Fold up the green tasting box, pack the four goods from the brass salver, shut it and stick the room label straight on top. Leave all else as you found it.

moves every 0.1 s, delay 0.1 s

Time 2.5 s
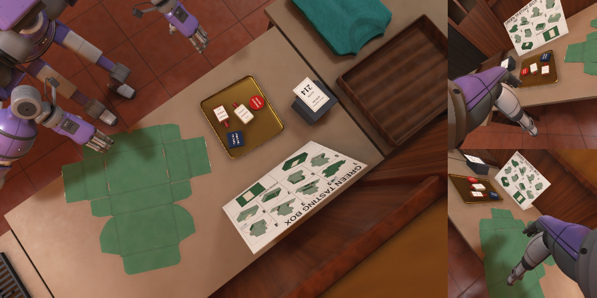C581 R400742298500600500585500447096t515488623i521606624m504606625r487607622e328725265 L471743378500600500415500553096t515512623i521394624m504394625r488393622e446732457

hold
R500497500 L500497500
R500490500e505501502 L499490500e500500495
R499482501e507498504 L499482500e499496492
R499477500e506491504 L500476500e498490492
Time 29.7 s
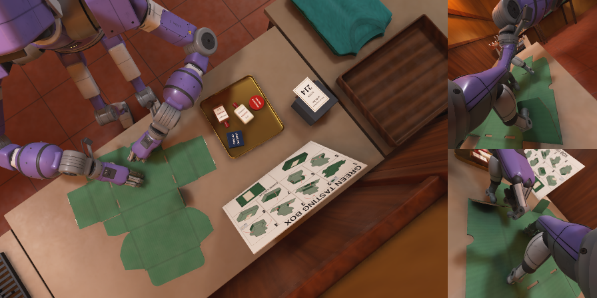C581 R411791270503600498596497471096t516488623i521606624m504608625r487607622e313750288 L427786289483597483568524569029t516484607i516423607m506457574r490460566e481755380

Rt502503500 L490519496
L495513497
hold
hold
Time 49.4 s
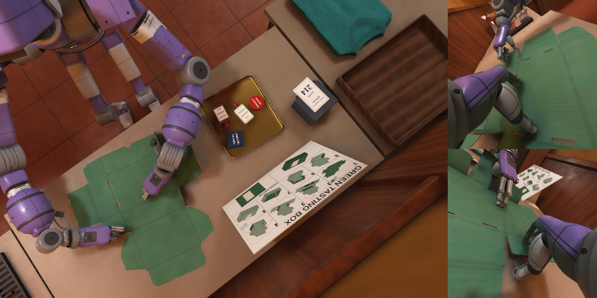C581 R403793221524597501597476503029t516516607i516577608m506543574r490540566e331742278 L440790262499600497564503576096t515510623i524394624m506394625r490460566e476749351

R521479508 Lm502502501
R523476509t500501500e500494497
R527481511e504494496
R530489513
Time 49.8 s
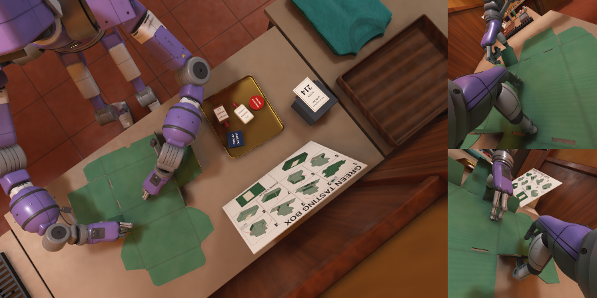C581 R413784224524597501597476503029t516516607i516577608m506543574r490540566e332741277 L440791262499600497564503576096t516510623i524394624m506394625r490460566e476749351

R532499514
R532507514t501501499
R526516510 Lm502502502
R520521509
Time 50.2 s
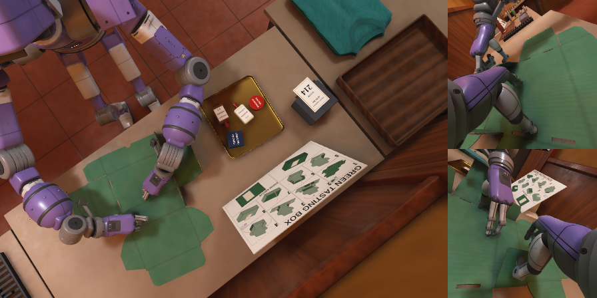C581 R426784230524597501597476503028t516517607i516577608m506543574r490540566e338741277 L440791262499600497564502576096t516510623i524394624m506394625r490460566e476749351

R513521505 Lt499498500
R509519504
R505512501t500499500
Rt500499500
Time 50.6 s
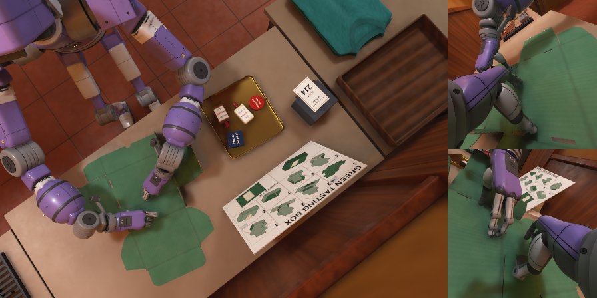C581 R431791233524597501597476503028t516517606i516577608m506543574r490540566e344744279 L440790262499600497564503576096t515510623i524394624m506393625r490460566e476749351

hold
R500503500t500499500 Lm503503501
R498488499500500500500
R495469497500500501500t500499500
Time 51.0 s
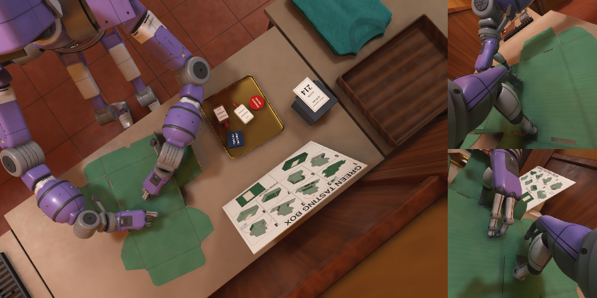C581 R431791233523597501597477503028t516517607i516577608m506543574r490540566e344744279 L440790262499600497564503577096t515510623i524394624m506394625r490460566e476749351

R492457496500500502500
R487458499500500502500e483482489 L499509503
R474473507500500502500e468490494 L499500503
R461489515500500502500 L497491505503500499500
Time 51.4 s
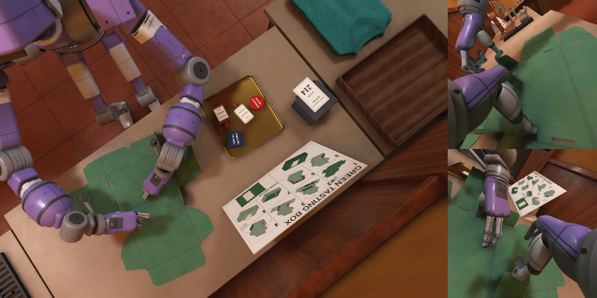C581 R426774233521598500598479503029t516516607i516577608m506543574r490540566e338738276 L440790262499600498564502577096t515510623i524394624m507393625r490460566e476749351

R453499520501499503500 L491487516502495499500t500501500
R451501522 L486488528501488500500t500503500m498499500
R451502523501500502500 L484495535501485500500t500503500m498498499
R451504523500500503500 L483499534500485500500t500502500m498498499
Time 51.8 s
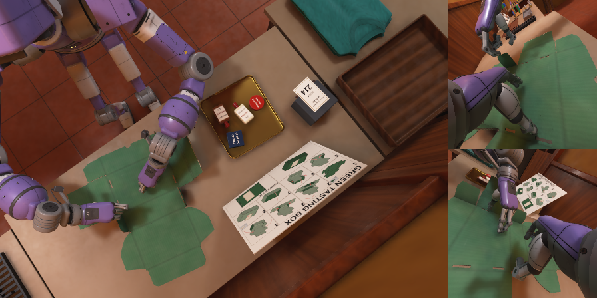C581 R406773241518598500598482504029t516516607i516577608m506543574r490540566e318739278 L436786271500600500555500584096t515511623i524394624m508395626r490460566e478750355

R453508524501500503500 L488505523500490500500e503506518
R456514527501500503500 L494510513501495500500
R464522529 L498513505501498500500
R472529531501499502500e468493521 L499512501
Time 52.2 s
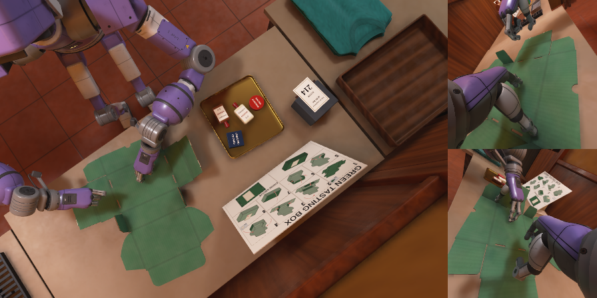C581 R387777252514599500599486503029t516516607i516577608m506543574r490540566e296737287 L431789280500600500544500590096t515512623i524394624m506394625r490460566e480753364

R477535533501499503500 L500511500
R481534531 L500512501m500499500
R489523519500500501500 L500512501
R496509506 Lt501500500m500498501
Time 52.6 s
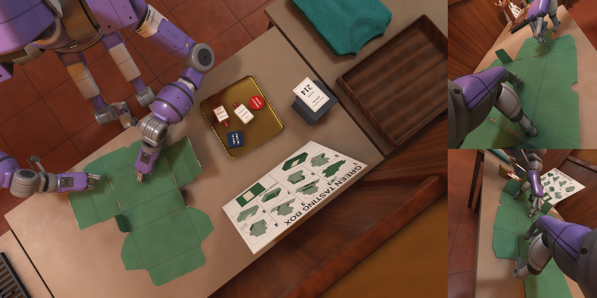C581 R377791266511599500599489504029t516516607i516577608m506543574r490540566e285735296 L431791279500600497543503590096t514513623i524394624m506395624r490460566e479754366

R500501499
hold
Lm500496502
Lt501498501
Lm500495502
hold
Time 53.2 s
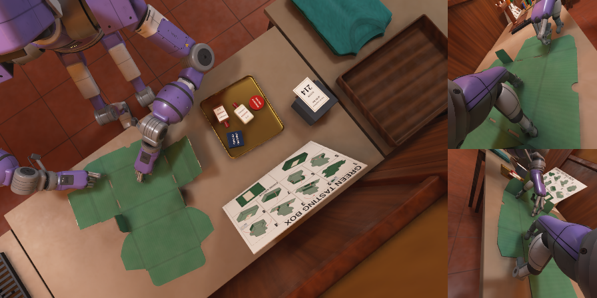C581 R377791267511599500599489504029t516516607i516577608m506543574r490540566e284735297 L431791279500600497543503590096t515513623i524394624m506396625r490460566e479754366

R501503499 Lm500494501
R501509499 Lm500494500
R502513500 Lt502498501m500493500
R505510502
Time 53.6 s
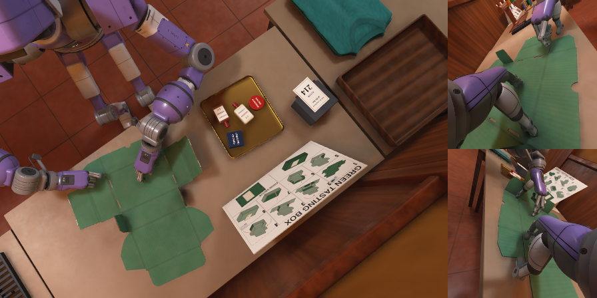C581 R377793267511599500599489504029t516516607i516577608m506543574r490540566e284736297 L431790279499600496543504590096t515513623i524394624m506396626r490460566e479754366

R507504502
R507503502 Lm500492499
R507503502t500501500
hold
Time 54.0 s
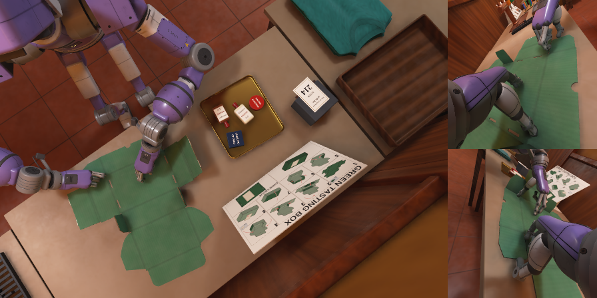C581 R379794267510599500599490504030t515515607i516577608m506543574r490540566e286737297 L431790279500600496543504590096t515512623i524394624m506395626r490460566e479754366

R505502502t501503499 Lm501493500
R505499502 Lm501495500
R506495502 Lm501497501
R507489502t502504498 Lm500499501
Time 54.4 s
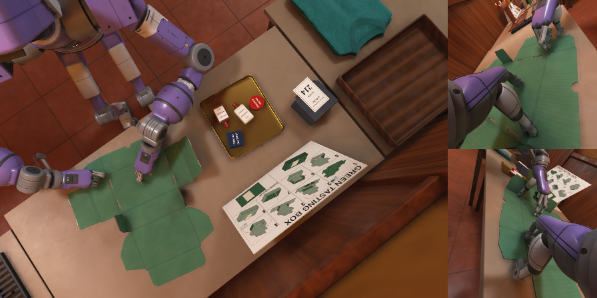C581 R379794268510600500599490504031t515514608i516577608m506543574r490540566e286737296 L431791279500600497543503590096t514513623i524394624m506389624r490460566e479754366

R509485503t502505498 Lt503497501m500500501
R511482504t502506497 Lm500501501
R512482504t502506497
R513483505 Lt505496501m501502501
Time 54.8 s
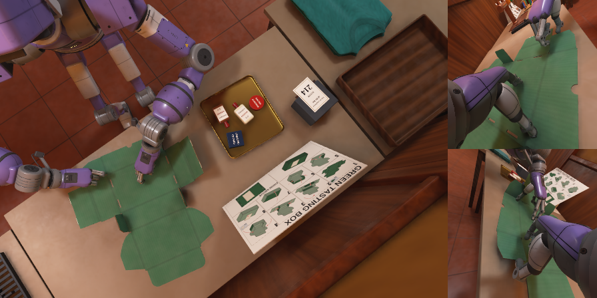C581 R381789268510599500599490504031t516514608i516577608m506543574r490540566e286736295 L432791279500600497543503590096t513514622i524394624m506390625r490460566e479754366

R514488505t501506497 Lm502503501
Lt505496502m502504502
R503502501 Lt505495502
R492504495501500497500 Lm502505502
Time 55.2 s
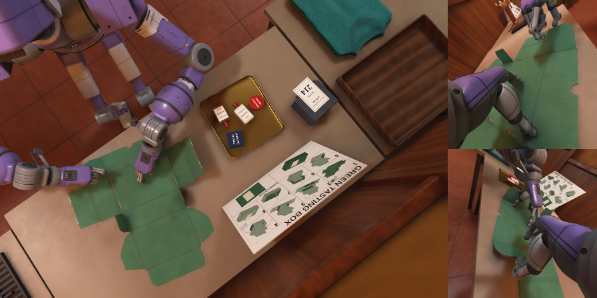C581 R384782270510600500599490504028t517517606i516577608m506543574r490540566e287736294 L431791279500600497543503590096t514514622i524394624m505390624r490460566e479754366

R484507491501500495500 Lt505495502m502506502
R484513491500501494500t499499500 Lm502507502
R489519495500501493500t499496502 Lt505495501m501508502
R494524497500500493500 Lt505494501
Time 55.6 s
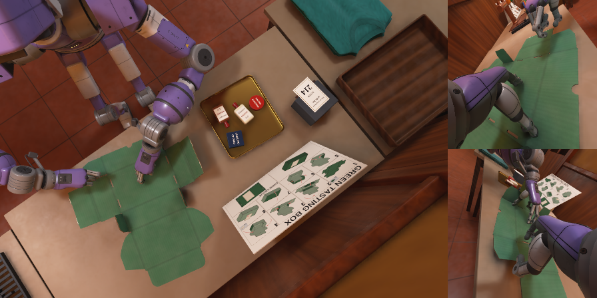C581 R379785267516599501599484504025t517520605i516577608m506543574r490540566e283734297 L432791279500600497543503590096t515513623i524394624m506390625r490460566e479754366

R498522498500500494500 Lm501509502
R500513499 Lm501510502
R500505500500500499500
Rt499500500 Lt503496500m501511502
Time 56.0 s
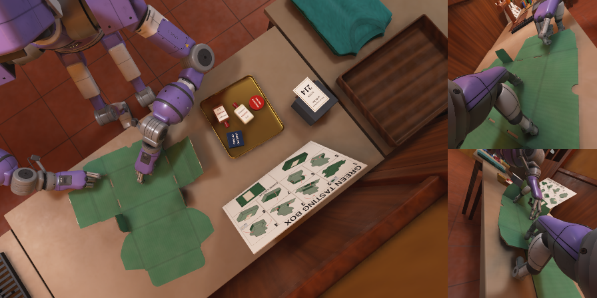C581 R378793267524597501597476504028t516517607i516577608m506543574r490540566e282737300 L432791279500600497543502590096t516512623i524394624m506390624r490460566e479754366

Lt502497500m501512502
R500501499t499499500 Lt504497500m502513503
Rt500499500 Lt502497501
Lm502514503
Lt502497501
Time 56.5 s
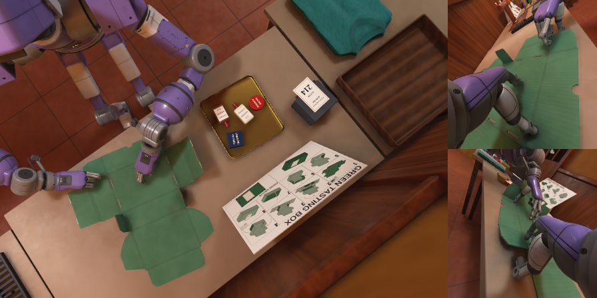C581 R378793267524597501597476504028t516517607i516577608m506543574r490540566e282737300 L432791279500600497543503590096t517512622i524394624m506391625r490460566e479754365

Lt503497501m501514503
Lt504497500m501515503
Rt500498500 Lt502496500
R505501502 Lm502516502
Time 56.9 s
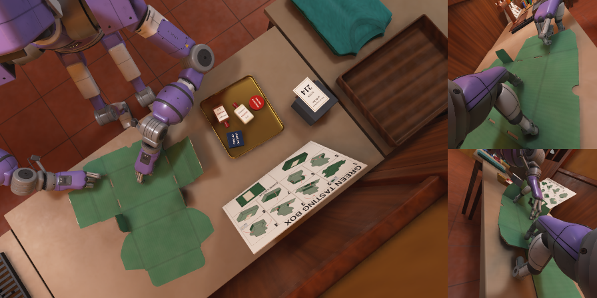C581 R378793267524597501597476504028t516517607i516577608m506543574r490540566e282737300 L431791279500600497543503590096t517512622i524394624m506391625r490460566e479754365

R514500507500501500500e505503496 Lt503496501
R520496509e507503494 Lm502516503
R521489509500501499500 Lt502497501m501515503
R521481509t500501500 Lt501497501
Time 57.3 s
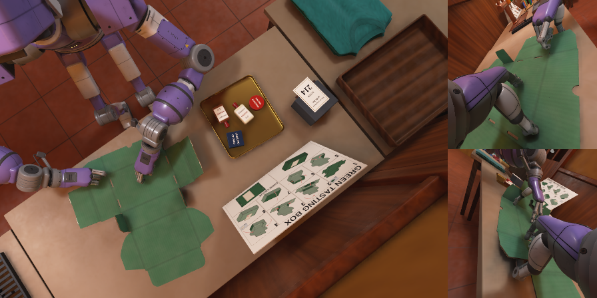C581 R384792269524597500597476503030t516516607i516577608m506543574r490540566e284738299 L431790278500600497543503590096t518512622i524394624m507396625r490460566e479754365

R522476510
R525478510 Lm501509502
R529485512 Lt500497500m501508502
R532493513 Lm501507502
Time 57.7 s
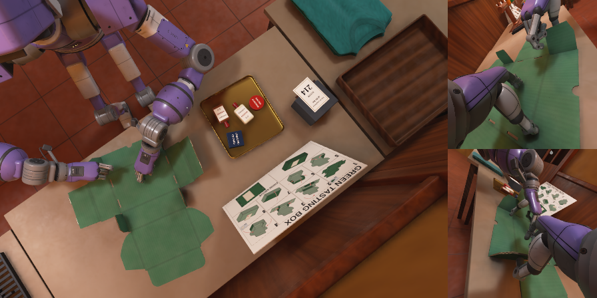C581 R394783274524597500597476502029t516516607i516577608m506543574r490540566e288739295 L431790279500600496543504590096t518511622i524394624m507398626r490460566e479754366

R532503513t501501499
R529512512 Lm500506502
R523518510 Lm500505502
R517521507
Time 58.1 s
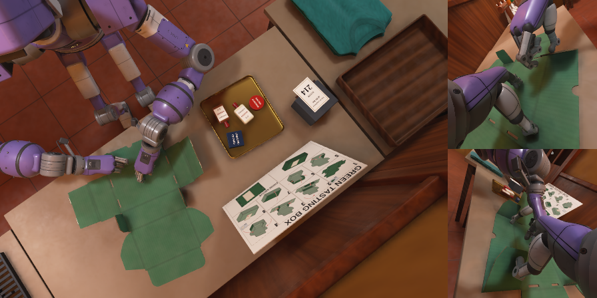C581 R406785279525597500597475502028t516517607i516577608m506543574r490540566e298747293 L431790279500600496543504590096t517511622i524394624m507397626r490460566e479754366

R512520504 Lt500498501m501504502
R507515502
Rt499499500 Lm501503501
Lt499498500m501502501
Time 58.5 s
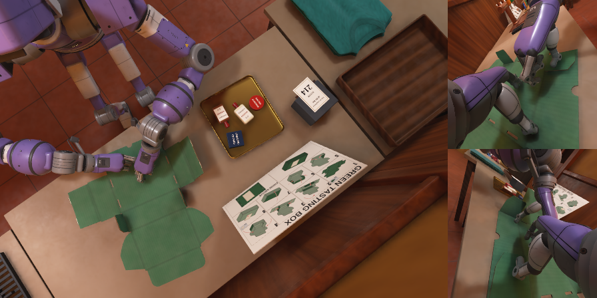C581 R410791281524597500597476502028t516517606i516577608m506543574r490540566e303752294 L431790279500600496543503590096t517510622i524394624m506397626r490460566e479754366

R501506499501500500500
R499496499 Lm501501501
R497480497500500501500t500499500 Lm501501501
R495464496500500501500 Lm501501501
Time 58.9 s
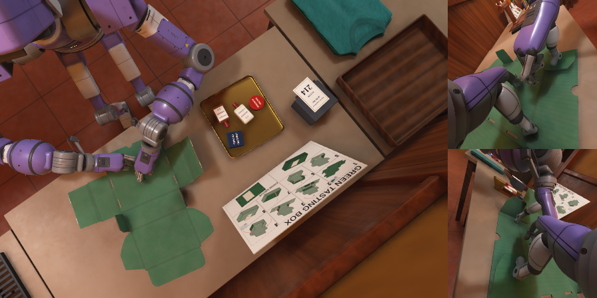C581 R410789281523597501597477502029t516517607i516577608m506543574r490540566e304752294 L431790279500600497543503590096t517510622i524394624m506396625r490460566e479754366

R494460496500500502500 Lm501500501
R488466489500500502500 L500506502
R479478477500499503500 L500495502m501499501
R472491467501498503500 L505489493503504500500t499501501
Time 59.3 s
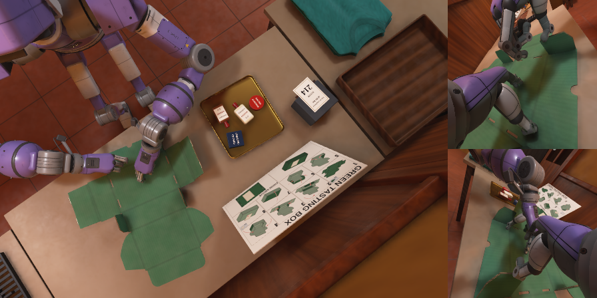C581 R406774278520598500598480502029t516516607i516577608m506543574r490540566e302745289 L431790279500600498543502590096t516509622i524394624m506394625r490460566e479754366

R469498463500498503500 L513488477502510500500t499503501m500499500
R468503461500499503500 L519492467501515500500
R468507462500499503500 L520496464500516500500t499502500m499499499
R469511464500498503500 L516501472500513500500
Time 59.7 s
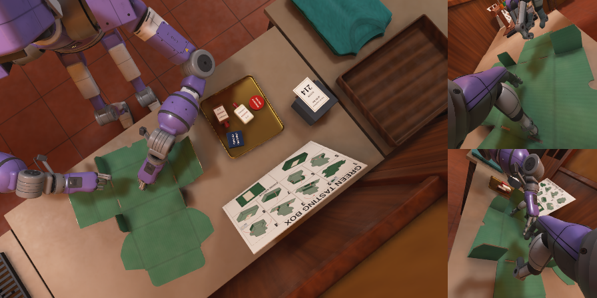C581 R392774262516599501599484504029t516516607i516577608m506543574r490540566e295738289 L437786269500600500557500582096t516512623i524394624m507394626r490460566e479749358

R469517465500498503500 L510507483499508500500
R469522466 L505511492499504499500
R471526468499499502500 L502513497
R472527468499498502500e505502497 L501512499500500500500
